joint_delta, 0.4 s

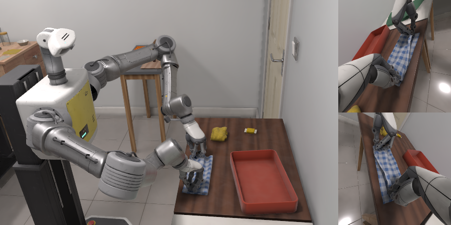R joints 82 53 -106 126 36 -45 72, 537 -67 806, -7 -7 -99, 73 68 -10, 0, tips 18 46 132, 27 51 135, 6 51 135, -11 52 131. L joints 84 64 -113 128 34 -36 68, 535 150 806, -7 7 -99, -73 68 10, 0, tips 19 -52 133, 29 -59 137, 6 -71 133, -11 -59 131. Torso joints 650. Base. Camera 670 -1062 1681, -17 86 -47, 99 15 -8

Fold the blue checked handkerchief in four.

R500500500500501501499530t497481503i498523501m501524500r500521500 L496502502501496500502532t496527501i496483498m500498502r500484500 B500500500
